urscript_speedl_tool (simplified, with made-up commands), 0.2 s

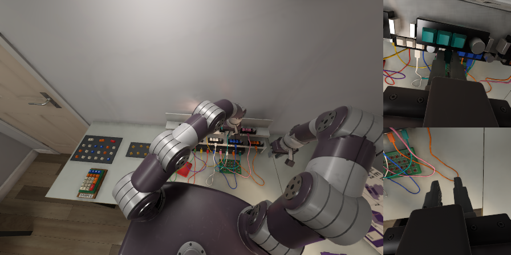R 425 679 314, 0 100 7, 100 0 -8, 23. L 219 722 474, 0 100 7, 100 0 -8, 11. Base. Camera 909, 0 81 59, 100 0 0

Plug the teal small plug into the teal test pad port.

right: speedl(in_tool([-0.002, 0.000, -0.001, 0.00, 0.00, 0.00]), a=5)
right: rq_move(191)
left: speedl(in_tool([0.028, 0.002, 0.007, 0.00, 0.00, 0.00]), a=5)
left: rq_move(254)
set_base([0.000, 0.000, 0.00])
